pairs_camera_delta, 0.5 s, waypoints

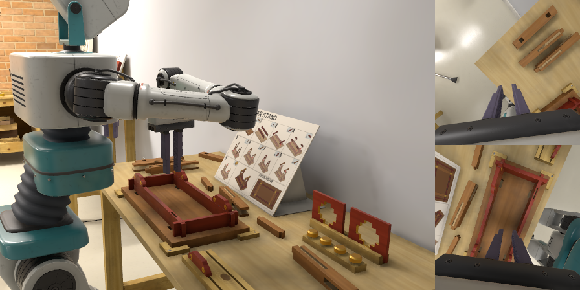R -132 68 1267, -1 97 24, -78 14 -60, 25. L -405 -41 1658, -1 98 22, 99 3 -11, 25. Base. Camera 494, 1 -97 -22

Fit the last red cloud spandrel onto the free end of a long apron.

R: position x=+142 y=+10 z=-143 rotation rx=-0.6 ry=-12.3 rz=-3.0 | L: position x=+0 y=+0 z=+0 rotation rx=+0.1 ry=+0.0 rz=+0.1 | base forward=+0 left=+0 turn_left=+0.0
